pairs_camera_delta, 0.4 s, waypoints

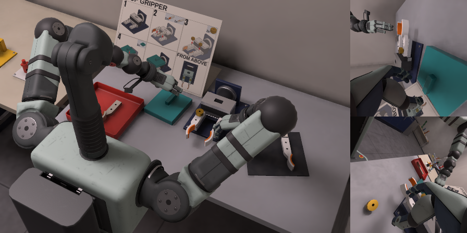R 173 70 1398, 5 59 81, -93 -27 25, 60, tips 13 3 104, 19 75 106, 6 75 105, -8 34 55. L -16 -99 1580, 28 18 94, -88 -35 33, 47, tips 13 -9 104, 20 -69 105, 6 -69 105, -9 -34 55. Base. Camera 1173, -1 -68 -73

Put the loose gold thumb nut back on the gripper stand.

R: position x=+13 y=+49 z=+7 rotation rx=-6.8 ry=-4.0 rz=-0.1 thumb thumb_x=+0 thumb_y=+0 thumb_z=+0 index index_x=+0 index_y=+0 index_z=+0 middle middle_x=+0 middle_y=+0 middle_z=+0 ring ring_x=+0 ring_y=+0 ring_z=+0 | L: position x=+1 y=+0 z=+0 rotation rx=+0.0 ry=+0.0 rz=+0.0 grip=+1 thumb thumb_x=+0 thumb_y=+0 thumb_z=+0 index index_x=+0 index_y=+0 index_z=+0 middle middle_x=+0 middle_y=+0 middle_z=+0 ring ring_x=+0 ring_y=+0 ring_z=+0 | base forward=+0 left=+0 turn_left=+0.0
